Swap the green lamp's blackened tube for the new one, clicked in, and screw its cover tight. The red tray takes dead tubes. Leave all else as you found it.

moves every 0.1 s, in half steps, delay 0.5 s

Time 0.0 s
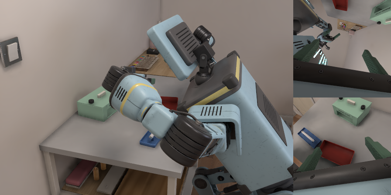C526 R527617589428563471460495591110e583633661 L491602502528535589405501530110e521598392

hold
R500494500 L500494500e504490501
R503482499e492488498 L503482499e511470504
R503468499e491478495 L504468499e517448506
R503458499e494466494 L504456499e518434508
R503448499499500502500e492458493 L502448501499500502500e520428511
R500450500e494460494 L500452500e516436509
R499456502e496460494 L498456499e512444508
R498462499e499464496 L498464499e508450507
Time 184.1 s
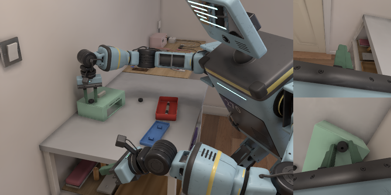C526 R431652556500600500406500466032e498610593 L464643420422550537543500590000e580620376

R500500500501398498500
R500500500500438500500
R500500500500478500500
hold
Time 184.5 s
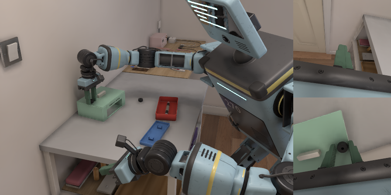C526 R431652556500600500472500404032e498609593 L464643420422550537543500590000e580620376

hold
R500500500500512500468
R500500500500528500500
R500500500500562500500
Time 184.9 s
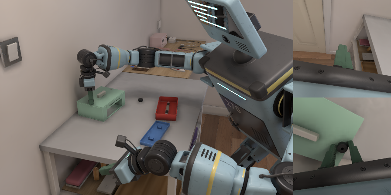C526 R431652556500600500520500402032e498609593 L464643420422550537543500590000e580620376

R499500502500592500500
R499500502500604500500
R499500502501608503500
R499500502502608501500
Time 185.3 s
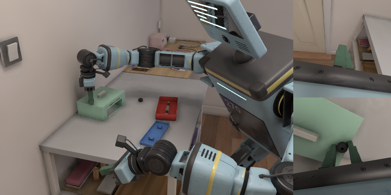C526 R431652556500600500515500401025e498609593 L464643420422550537543500590000e580620376

R499500502502608501500
R499500502502608501500e503496503
R499500502502608501500
R501500503502608501500
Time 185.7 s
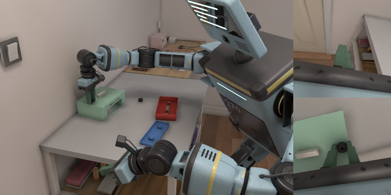C526 R431652556501600500449500414024e497610592 L464643420422550537543500591000e580620376

R501500503502608501500
R501500503502608501500
R501500503502608501500
R501500503502608501500
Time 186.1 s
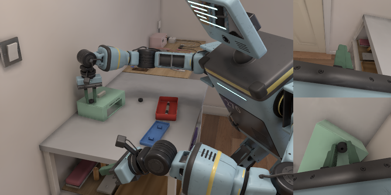C526 R431652556500600500402500478024e497610592 L464643420422550537543500590000e580620376

R501500503502608501500
R501500503502608501500
R501500503503608499500
R501500503503608499500
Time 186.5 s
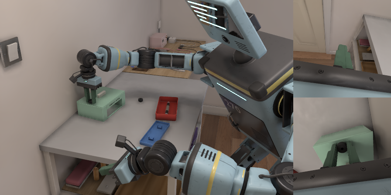C526 R431652556500600499417501556024e497611592 L464643420422550537543500590000e580620376

R501500503503608499500
R502500501503608499500
R502498501503604499500
R502498501503584499500
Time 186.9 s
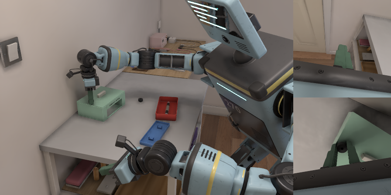C526 R431652556500600499484501599024e498612592 L464643420422550537543500590000e580620376

R502498501503564499500
R502498501503554499500e499494497
R502498501500552500500
R502498501500554500500
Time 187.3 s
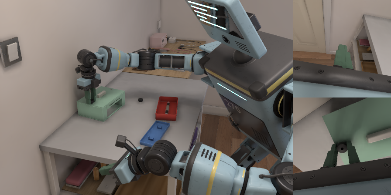C526 R431652556500600499561501579024e497613592 L464643420422550537543500590000e580620376

R502498501500552500500
R500498500500532500500
hold
R500500500500496500500
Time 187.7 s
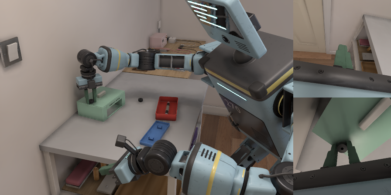C526 R431652556500600500591500541024e497613592 L464643420422550537543500590000e580620376

hold
hold
hold
hold
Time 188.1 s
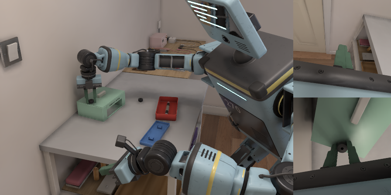C526 R431652556500600500599500515024e497613592 L464643420422550537543500590000e580620376

R502500501500498500512
hold
hold
hold
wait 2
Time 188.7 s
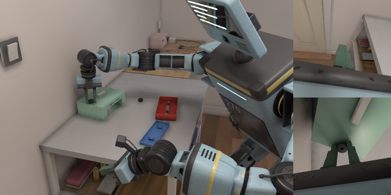C526 R431652556500600500599500517024e497613592 L464643420422550537543500590000e580620376

R503482503500492500504
R512464508500482500500
R531462522500472500500
R548472539500466500500
R564484550500464500500
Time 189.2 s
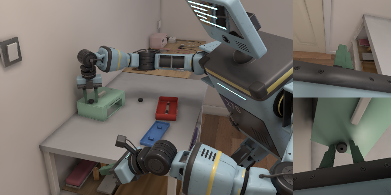C526 R431652556500600500598500518036e498613592 L464643420422550537543500590000e580620376

R573494555500464500500
R576500558501464498500
R578502559501462498500
R578500559499462497500
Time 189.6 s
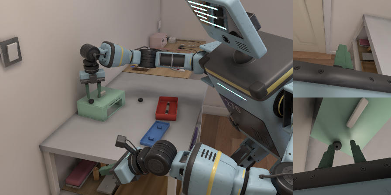C526 R436646560500600500594501533040e499611596 L464643420422550537543500590000e580620376

R578500559499464497500
R578500559501464498500
R578500559501464498500
R578500557501464498500
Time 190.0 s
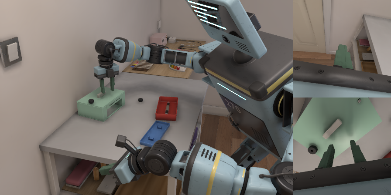C526 R452645572499600500582501558040e509612613 L464643420422550537543500590000e580620376

R575502555498464499500
R566512551498464499500
R556526543501464498500e571480527
R539548529501464498500e550490516
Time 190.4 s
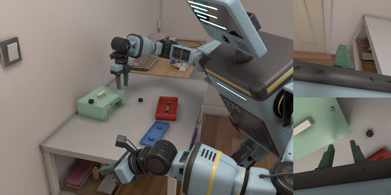C526 R469645585499600500562500578040e525609629 L464643420422550537543500590000e580620376

R522562516500466500500
R510558507500472500500
R501546503500480500500
R500526500
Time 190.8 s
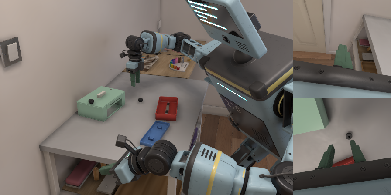C526 R486648597500600500535500594040e548601641 L464643420422550537543500590000e580621376

R500508500500498500500
hold
hold
R499524496498490499500
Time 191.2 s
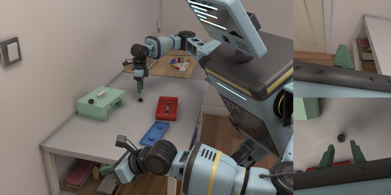C526 R488660600499600500514500599040e552600642 L464643420422550537543500590000e580620376

R500548494499482497500
R501554496501480498500
R501542498500484500500
R500524500500490500500
hold
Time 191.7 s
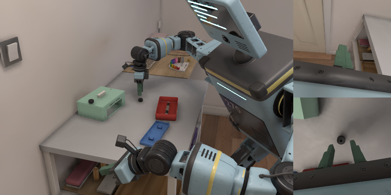C526 R488661600500600500513500599040e552600642 L464643420422550537543500590000e580620376

hold
hold
R500500500499502502460
R501500503
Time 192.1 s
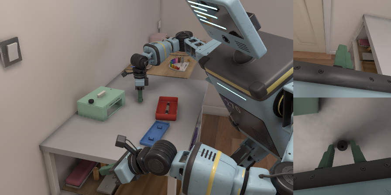C526 R488671599501600500500500600040e550601642 L464643420422550537543500590000e580620376

R501500503500500500500
hold
hold
hold
hold
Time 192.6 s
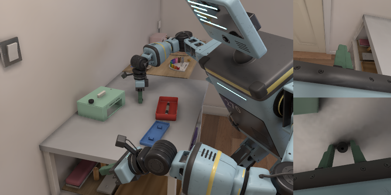C526 R488672599500600500499500600038e550601642 L464643420422550537543500590000e580620376

hold
R500478500500492500500
R500454500500482500500
R500432500500474500500
R498418499500468500500e504506501
R496414501500466500500
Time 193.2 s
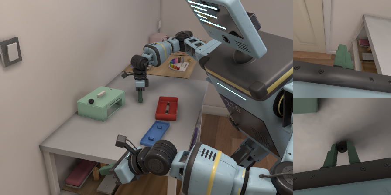C526 R488672599500600500499500600024e550601642 L464643420422550537543500590000e580620376

R491418501500466500500
R477432499501466498500
R459450495501466498500
R439470493500466500500
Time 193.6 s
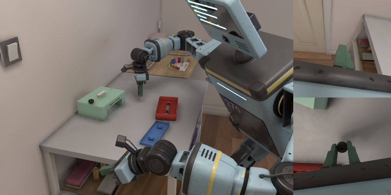C526 R488660599500600500484500599024e552600642 L464643420422550537543500590000e580620376

R425486493500466500500
R415496491500466500500
R410500492499466502500
R410500492501466503500
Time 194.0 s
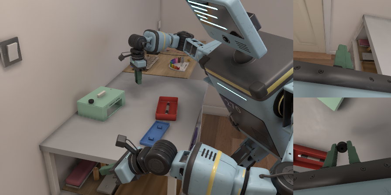C526 R485644599500600500458500591024e549601641 L464643420422550537543500591000e580620376

R416500492502468501500
R433502493502476501500
R453502495499478502500
R477500499499454502500e489494490
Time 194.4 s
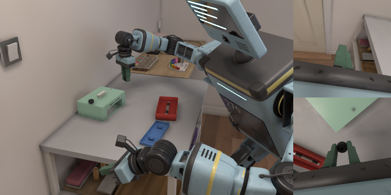C526 R466641597501600499434501575024e530607633 L464643420422550537543500591000e580620376

R494498500499428502500
R499498502499416502500
R500500500500412500500
R500502500500412500500
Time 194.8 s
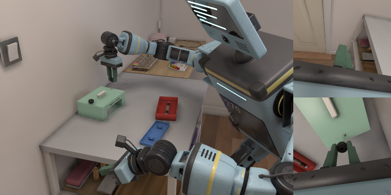C526 R452641596501600500421501561024e520610625 L464643420422550537543500591000e580620376

R500500500500420500500
R500500500500450500500
R500500500
hold
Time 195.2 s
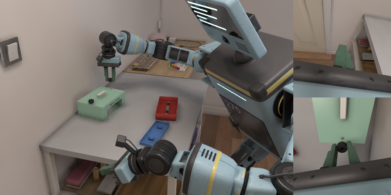C526 R450641596500600500400500503024e518609623 L464643420422550537543500590000e580621376

R500500500500500500500
R500502500500498500500
R500516500500490500500
R500530500500480500500
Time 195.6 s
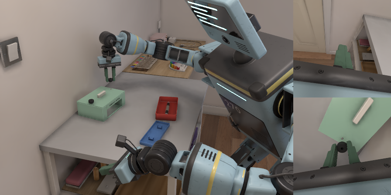C526 R450641596500600500406500465024e518609623 L464643420422550537543500590000e580621376

R500540500501480498500
R500540500500484500500
R500532500500490500500
R500522500
R500512500
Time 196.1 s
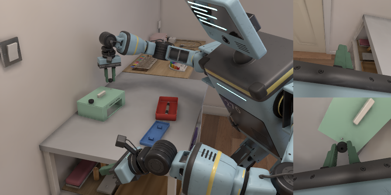C526 R450643596500600500408500460024e519610624 L464643420422550537543500590000e580621376

hold
hold
R500504500500512500500
R500504500500528500500
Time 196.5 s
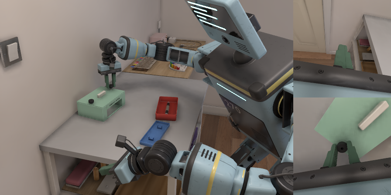C526 R450651596500600500413500451024e520611624 L464643420422550537543500590000e580621376

R500504500500558500500
R500504500500586500500
R500504500500600500500
R500504500500604500500e500498500
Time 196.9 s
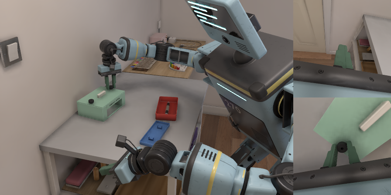C526 R450651596500600500412500452024e520611624 L464643420422550537543500590000e580621376

R500504500502604501500
R500504500502604501500
R500504500502604501500
R500504500502602501500
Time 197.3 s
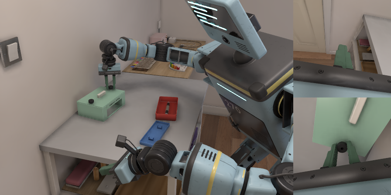C526 R450651596500600500400500499024e520612624 L464643420422550537543500590000e580621376

R500504500500602500500
R500504500502604501500e503494503
R500504500502604501500
R501504498500604500500
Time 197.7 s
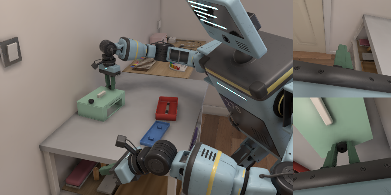C526 R450651596500600500435500576024e520612624 L464643420422550537543500590000e580620376

R501504498500604500500
R501504498502604501500
R501504498503602499500
R501504498501602498500
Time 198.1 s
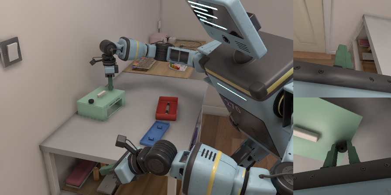C526 R450651596500600500497500600024e520611624 L464643420422550537543500590000e580621376

R501504498500604500500
R501504498500604500500
R501504498501602498500
R501504498501602498500
